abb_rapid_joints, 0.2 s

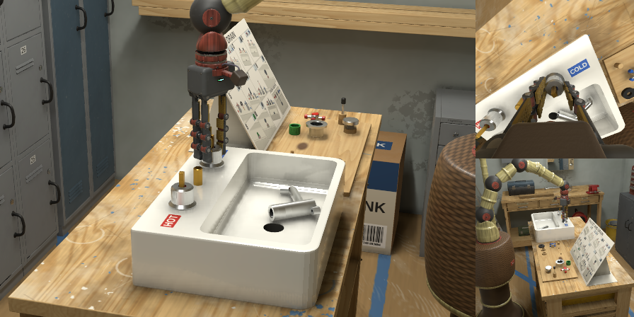R joints -43 25 25 74 1 56 47, 512 452 1014, -2 0 -100, -8 -100 0, 40. Torso joints 246. Base. Camera -469 1630 1606, 57 -73 -37, -79 -62 2
MoveAbsJ [-42.8,25.0,25.0,74.0,1.0,56.5,46.9], vmax, fine, tool0;
g_MoveTo 39.7;
Set_torso [246.0];
Set_base [0.0,0.0,0.0];

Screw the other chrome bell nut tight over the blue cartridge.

MoveAbsJ [-42.9,25.1,24.9,73.9,0.7,56.4,75.2], vmax, fine, tool0;
g_MoveTo 32.3;
Set_base [-0.1,0.2,0.0];
